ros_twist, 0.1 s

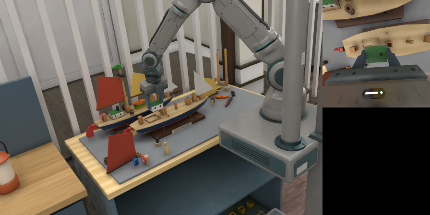R 514 266 152, 19 -2 -98, -6 -100 1, 53. Base. Camera -566 868 703, 78 -46 -42, -55 -82 -13

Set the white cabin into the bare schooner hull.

twist: {linear: {x: 0.023, y: 0.035, z: -0.090}, angular: {x: 0.02, y: -0.01, z: 0.13}}
gripper: {position: 0.043}
cmd_vel: {linear: {x: 0.000, y: 0.000}, angular: {z: 0.00}}
